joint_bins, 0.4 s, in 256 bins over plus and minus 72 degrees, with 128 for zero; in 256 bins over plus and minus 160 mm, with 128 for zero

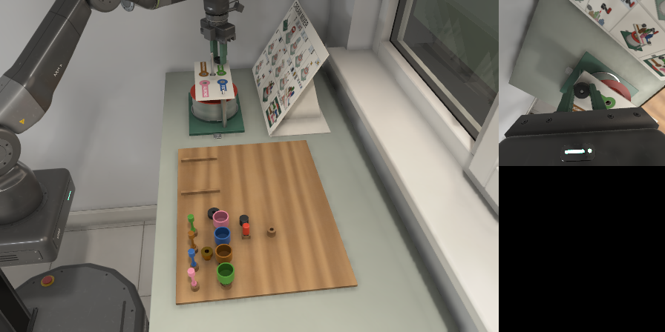R joints -47 64 31 0 85 7, 602 483 144, 0 0 -100, 64 -77 0, 29. Torso joints 458. Base. Camera 541 -761 773, 10 74 -66, 99 -12 0

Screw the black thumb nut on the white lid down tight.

128 128 128 128 128 214 0 128 128 128 128
